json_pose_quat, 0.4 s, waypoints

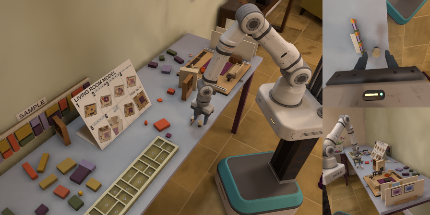R 490 -29 31, -1 0 -100, -67 74 1, 49. Base. Camera 887 983 1102, -13 -72 -68, -99 16 1
{"arm": {"position": [0.490, -0.029, 0.031], "rotation": [0.004, 0.359, -0.933, -0.003], "gripper": 0.049}, "base": [0.000, 0.000, 0.000]}

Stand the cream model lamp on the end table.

{"arm": {"position": [0.490, -0.029, 0.009], "rotation": [0.004, 0.359, -0.933, -0.002]}}
